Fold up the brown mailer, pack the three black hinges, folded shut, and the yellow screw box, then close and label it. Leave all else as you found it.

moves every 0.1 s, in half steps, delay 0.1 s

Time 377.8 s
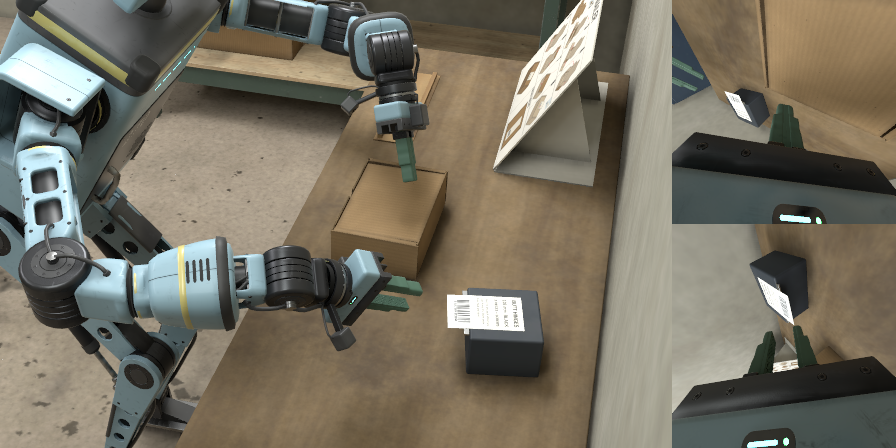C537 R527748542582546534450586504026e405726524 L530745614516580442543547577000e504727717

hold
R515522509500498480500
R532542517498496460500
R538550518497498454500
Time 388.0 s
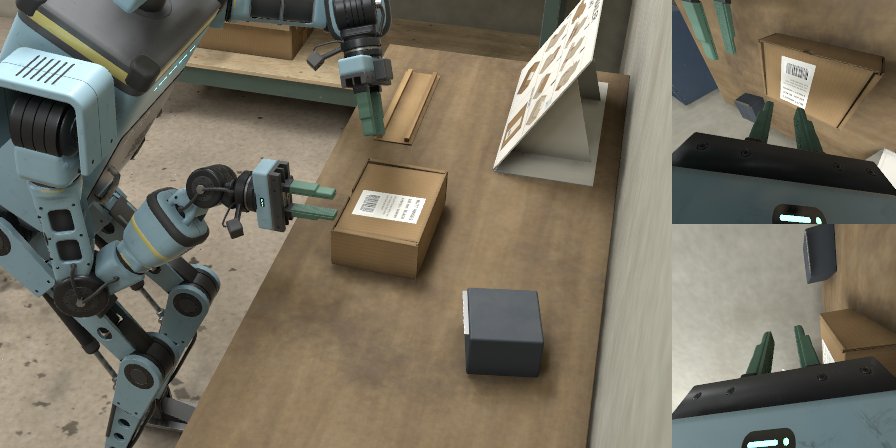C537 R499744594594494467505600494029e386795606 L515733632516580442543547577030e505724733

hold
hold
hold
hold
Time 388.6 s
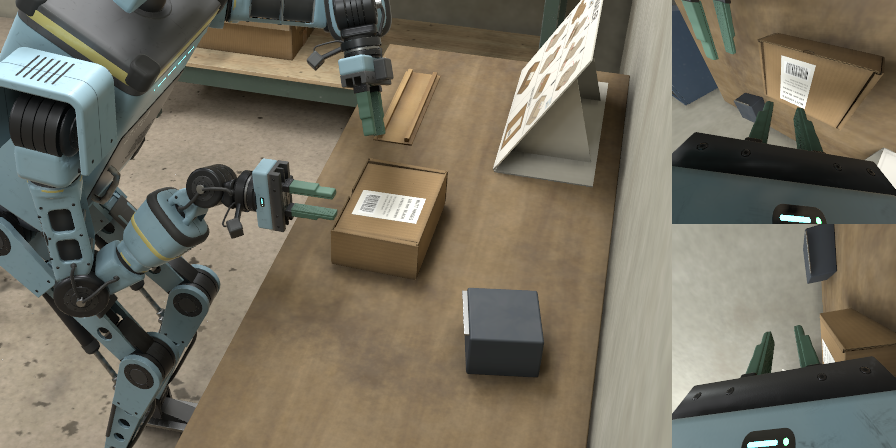C537 R499744594594494467505600494029e386795606 L516733632516580442543547577030e505724733

done
